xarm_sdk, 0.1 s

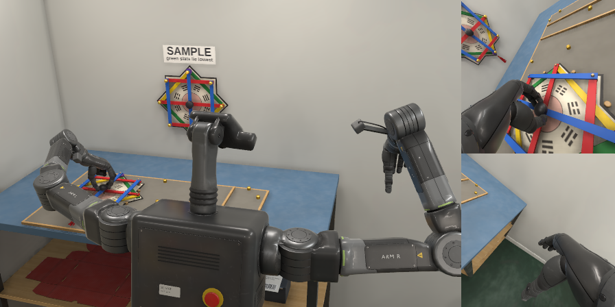R 364 -413 277, 0 0 -100, 100 0 0, 96, tips 15 -12 123, 21 106 124, 4 106 125, -13 107 122, -28 104 102. L 558 568 44, 1 0 -100, -70 71 -1, 24, tips 16 -28 124, 23 -67 125, 6 -67 122, -10 -43 56, -22 -42 51. Base. Camera -858 -352 853, 88 26 -39, 28 -96 -3
right.set_servo_cartesian([364.3, -412.8, 277.1, -179.9, -0.1, 90.0])
right.set_gripper_position(850)
right.move_thumb(15.0, -12.0, 123.1)
right.move_index(21.1, 105.6, 124.2)
right.move_middle(4.0, 106.2, 125.3)
right.move_ring(-12.5, 106.7, 121.6)
right.move_little(-28.1, 104.4, 102.2)
left.set_servo_cartesian([558.4, 567.7, 44.0, -179.2, 0.4, -135.2])
left.set_gripper_position(210)
left.move_thumb(15.8, -28.4, 124.2)
left.move_index(22.8, -67.0, 124.9)
left.move_middle(5.9, -67.2, 122.5)
left.move_ring(-10.5, -43.3, 55.8)
left.move_little(-22.1, -42.0, 51.3)
base.move(0.0, 0.0, 0.0)

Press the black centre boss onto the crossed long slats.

right.set_servo_cartesian([365.1, -412.0, 277.4, -179.9, -0.1, 90.0])
left.set_servo_cartesian([558.3, 568.6, 46.4, -180.0, 0.1, -135.3])
left.set_gripper_position(79)
left.move_thumb(18.8, -54.2, 115.2)
left.move_index(21.4, -52.4, 120.7)
left.move_middle(5.9, -61.9, 121.9)
left.move_ring(-10.7, -43.6, 55.4)
left.move_little(-21.7, -41.7, 51.9)
